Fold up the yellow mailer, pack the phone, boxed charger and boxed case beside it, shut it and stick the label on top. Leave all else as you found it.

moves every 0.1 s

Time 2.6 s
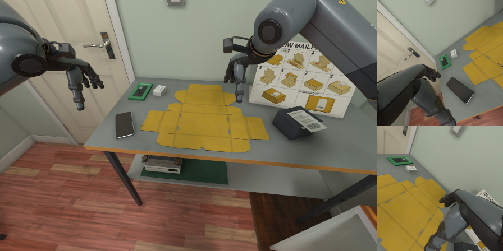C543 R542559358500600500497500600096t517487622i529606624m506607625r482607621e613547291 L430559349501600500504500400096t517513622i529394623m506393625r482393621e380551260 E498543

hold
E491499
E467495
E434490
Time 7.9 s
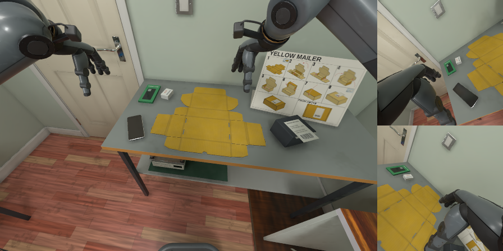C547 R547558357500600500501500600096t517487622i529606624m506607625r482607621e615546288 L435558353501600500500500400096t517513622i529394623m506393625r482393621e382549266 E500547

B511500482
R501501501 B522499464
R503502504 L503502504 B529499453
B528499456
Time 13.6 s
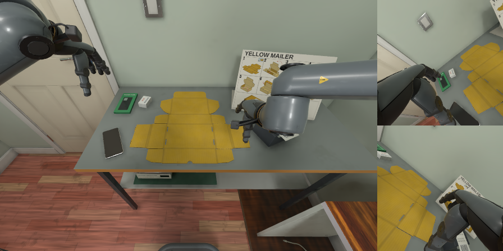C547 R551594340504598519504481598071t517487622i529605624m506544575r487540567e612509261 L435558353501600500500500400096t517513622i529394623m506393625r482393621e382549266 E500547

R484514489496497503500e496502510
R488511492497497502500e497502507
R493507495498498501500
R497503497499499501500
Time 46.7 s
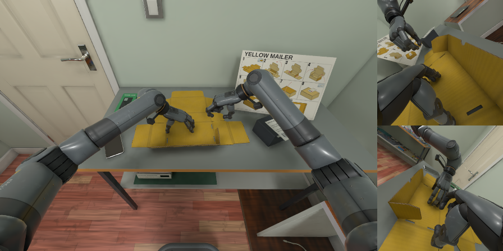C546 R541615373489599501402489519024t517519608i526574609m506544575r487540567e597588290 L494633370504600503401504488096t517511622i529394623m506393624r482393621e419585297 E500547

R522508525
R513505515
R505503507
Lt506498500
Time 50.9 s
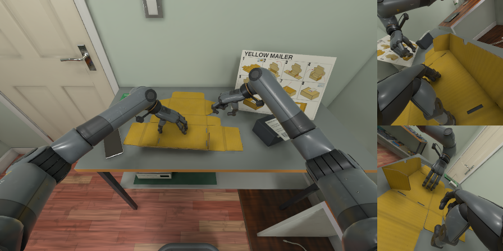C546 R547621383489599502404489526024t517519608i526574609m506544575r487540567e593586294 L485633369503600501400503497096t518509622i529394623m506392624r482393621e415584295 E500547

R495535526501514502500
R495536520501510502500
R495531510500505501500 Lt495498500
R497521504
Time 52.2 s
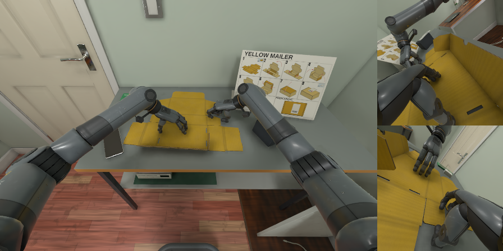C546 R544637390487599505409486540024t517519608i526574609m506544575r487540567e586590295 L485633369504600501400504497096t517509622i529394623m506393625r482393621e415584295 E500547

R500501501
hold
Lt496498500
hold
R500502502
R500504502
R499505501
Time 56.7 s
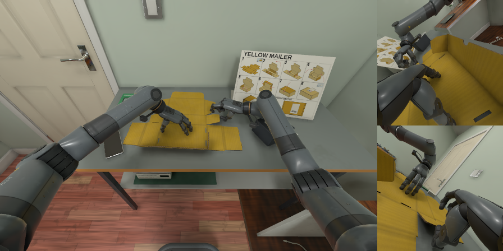C546 R541628391446581524426441532024t516519606i526574609m506544575r487540567e587598288 L488634369502600502400502504096t516514621i529394624m506379622r482393621e419584298 E500547

L497521499m500518504
R495503502 L497521499t502492502m500520504
Rt503503501 Lm500522503
R495505503499500501500 Li500501501m500524503
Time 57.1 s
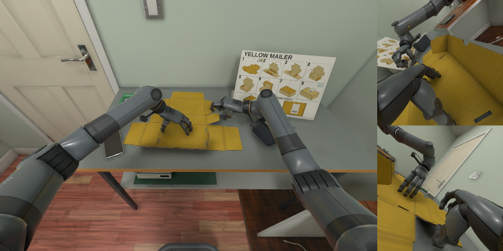C546 R541627391445580524426440531023t516520606i526574609m506544575r487540567e587598288 L489634369503600502400503504096t517515620i529395623m506383622r482393621e419584298 E500547

Rt504502502 Lm500526503
R495505502 Li500499500m500525503
Lm500525503
R493504502t503501502 Li500498499m500525503
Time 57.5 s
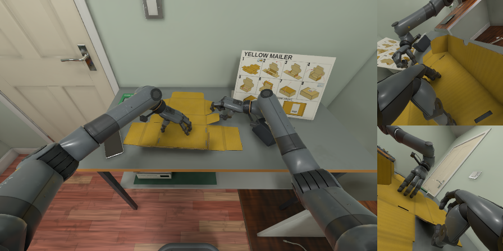C546 R541627391445580524426440531023t517520607i526574609m506544575r487540567e587598288 L489633369503600502400503504096t517515620i529396624m506389622r482393621e419584298 E500547

R488497502499500501500 Lm500525504
R481491502 Lt501492502i500497498m500525504
R475490503 Lm500525504
R471494503497499498500t504501502 Li501494498
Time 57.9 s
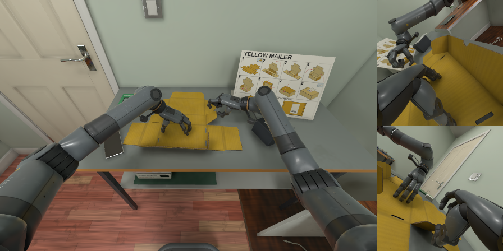C546 R536621391445580524427440531021t517521607i526574609m506544575r487540567e586598288 L489633370504600502400504504096t517515621i529398625m506391623r482393621e419584298 E500547

R467502504494499491500 Li501493497m500525504
R465509504493500486500t503496503 Li501493497
R465515504492501484500t502494503
R468513506493501483500t500496501 Li500499500m500525504
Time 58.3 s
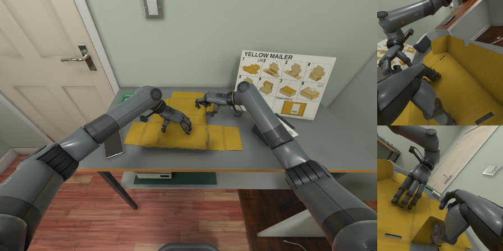C546 R523623391461591516417458536023t520519609i526574609m506544575r487540567e583595293 L490633369504600503400504504096t517514621i529394624m506391624r482393621e419584298 E500547

R472519506493500483500t499497500
R475524505493500484500 Lm500526503
R483526505494500487500t498499499
R489523504496500491500t498500499 L495523499t500493502m500527503
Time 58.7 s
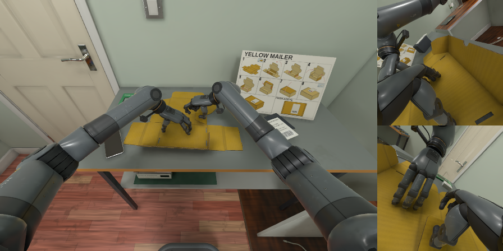C546 R514631392483598506410482539026t519517609i526574609m506544575r487540567e574590300 L490633369504600503400504504096t517514621i529394623m506391624r482393621e419584298 E500547

R495514504498500495500t498501499
R498506503 L494523499
Rt499501499
Lm500526502
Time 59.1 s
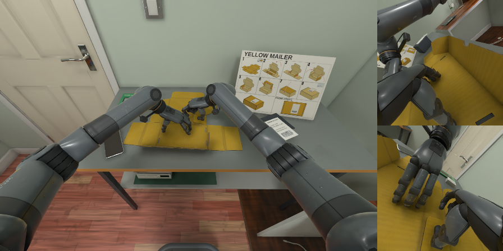C546 R513634392487599505409486539025t517517608i526574609m506544575r487540567e572589301 L490633369505600503400505504096t517515621i529393623m506393625r482393621e419584298 E500547

Rt500501499 Lt500493501
hold
R499504505t500501500
R499505505 Lt500493502
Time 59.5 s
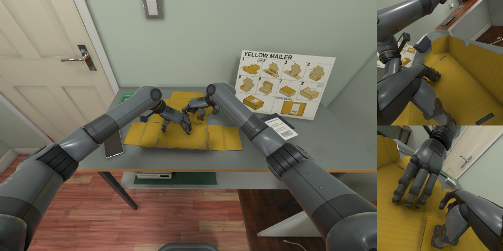C546 R513635392487599505409486539024t517518607i526574609m506544575r487540567e571589301 L490633369505600503400505504096t517514621i529393623m506393625r482393621e419584298 E500547

R499505504
R499504504
hold
Lt501492502
Rt500500501 Lt501493502
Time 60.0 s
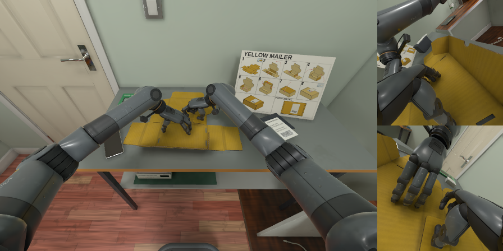C546 R513635393487599505409486539024t517519607i526574609m506544575r487540567e571589302 L490633369505600503400505504096t517514621i529393623m506394625r482393621e419584298 E500547

hold
Lm500525502
Lt500494501
Lm500524502
R500503503t500499500
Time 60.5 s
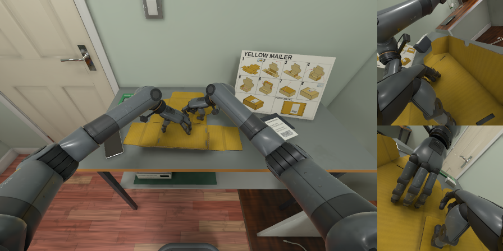C546 R513635393487599505409486539024t517519608i526574609m506544575r487540567e571589302 L490633369505600503400504504096t517514621i529393623m506393624r482393621e419584298 E500547

R504493503500500500500
R510481502
R515471502
R519468502
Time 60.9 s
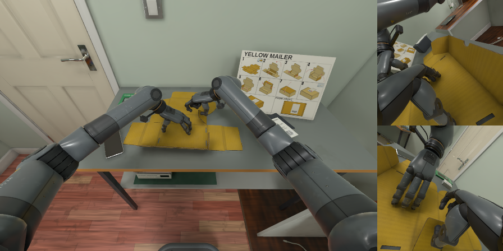C546 R518624392487599506409486539024t517518608i526574609m506544575r487540567e575588301 L490633369504600503400504504096t517514621i529393623m506393624r482393621e419584298 E500547

R529472500500501500500
R540481498500502500500
R543494494499507500500
R540502490499514500500e535511474
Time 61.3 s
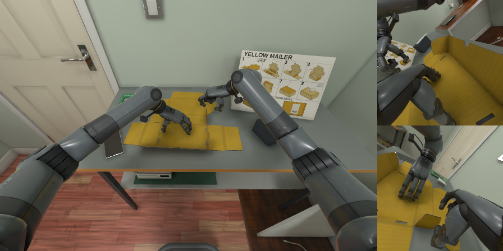C546 R535617389488599507413486547024t517518608i526574609m506544575r487540567e587588297 L490633369504600503400504504096t517514621i529393623m506393624r482393621e419584298 E500547

R538507486499518500500 Lm500524503
R536508484499518501500
R535512477499515501500
R534516470499509500500 Lt501494501
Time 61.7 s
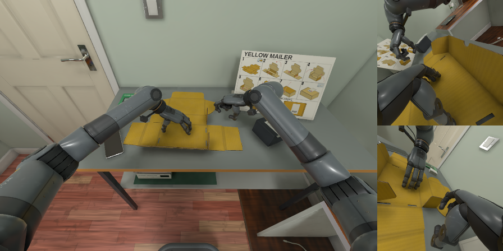C546 R551620378489599510427485566024t517518608i526574609m506544575r487540567e601594281 L490633369504600503400504504096t517514621i529393623m506393625r482393621e419584298 E500547

R532519465499504499500
R531520463
R527522465499500500500
R525524468
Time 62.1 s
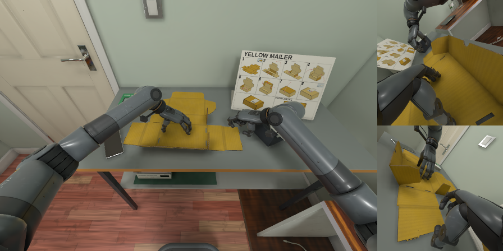C546 R564628361490599511428485568024t517518608i526574609m506544575r487540567e612598261 L490633369504600503400504504096t517513621i529393623m506392625r482393621e419584298 E500547

R515526480
R503528494
R498521502
R498510504
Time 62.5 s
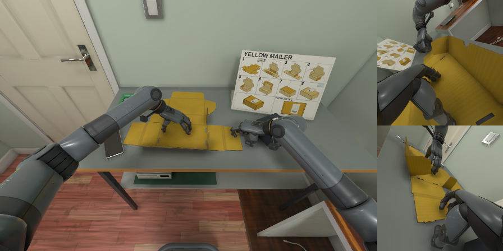C546 R566636357490599510428486568024t517518608i526574609m506544575r487540567e613599253 L490633369504600503400504504096t517513621i529393623m506393625r482393621e419584298 E500547

Lm500525502
R499502503
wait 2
R499504504
R499505504
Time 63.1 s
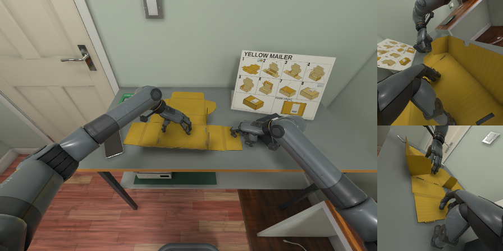C546 R566637357490599510428486568024t517518608i526574609m506544575r487540567e612600253 L490633369504600503400504504096t517513621i529393623m506393624r482393621e419584298 E500547

R500506503
R500506503
R499507503
R499502503
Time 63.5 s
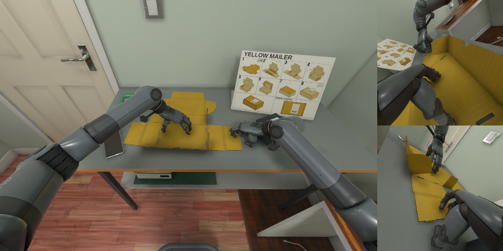C546 R566638357490599510428486568024t517518607i526574609m506544575r487540567e612600253 L490633370504600503400504504096t517513621i529393623m506393624r482393621e419584298 E500547

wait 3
Rt500501500
hold
hold
L495523499497499505500
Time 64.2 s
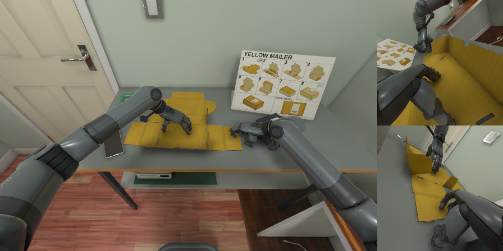C546 R566637357490599510428486568024t517519608i526574609m506544575r487540567e612600253 L490633369504600503400504504096t517513621i529393623m506393624r482393621e419584298 E500547

L500523499497498505500
L503523499
L503523499497498505500
L501523499497498505500t501495501m500518503
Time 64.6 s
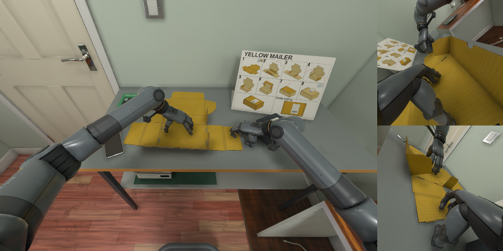C546 R566637357490599510428486568024t517519608i526574609m506544575r487540567e612600253 L493633369505600502400505502096t517513621i529393623m506403624r482393621e420585298 E500547

hold
L496524500m500510503
L495524500m500507503
Lm500505503
Lm500502503
Lm500500503
R498503504 Lm500500503
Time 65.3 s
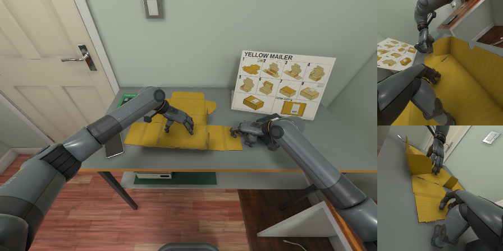C546 R566637357490599510428486568024t517519608i526574609m506544575r487540567e613600253 L494633369505600502400505502096t517511621i529393623m506404625r482393621e421585299 E500547

R493503504500500501500 Lm500497503
R490503504500501502500 L496523500m500495503
R490504504501501502500 Lt502497501m500493503
R490504504501500502500 Lm500492502
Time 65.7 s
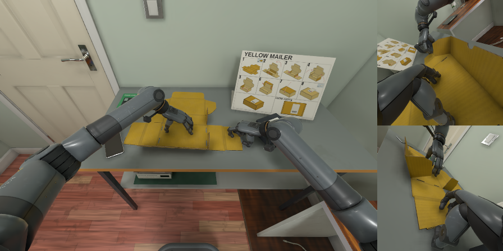C546 R563637357488599512429483568025t515517608i526574609m506544575r487540567e612601254 L493633369505600503400505502095t517510622i529393623m506402626r482393621e420585299 E500547

Lm500490501
R494505504501500503500t503502499 Lm500488501
R496504503504500506500t504503499 Lm500485500
R496503503507500510500t505503499 Lm500484499
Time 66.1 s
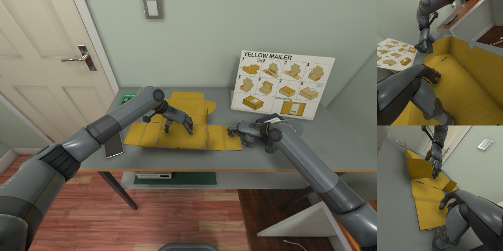C546 R562637357483597516429476567026t514516608i526574609m506544575r487540567e611602252 L493633369505600503400505502095t517509622i529393623m506402626r482393621e420585299 E500547

R496502503509500511500t505504499 L498524500497499505500m500482499
R495501502509500511500t506505499 Lm500481498
R495500502509500512500t506505498 L499523500m500480498
R496498502509500512500 L500523500t503500500m500480497
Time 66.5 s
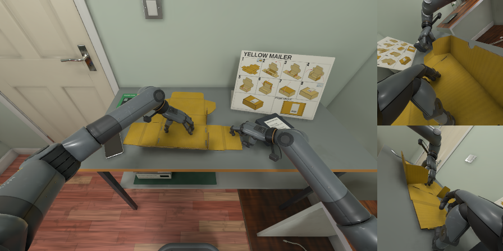C546 R562634357469590530434457562026t515516608i526574609m506544575r487540567e609604245 L492633369503600502400503501096t517510622i529393623m506387624r482393621e420585298 E500547

R495497503508500511500t507506498 L498522499m500489498
R493496503508501510500t507506498
R492494502506501508500 Li500501500m500499501
R491492502504500506500 Lm500501502
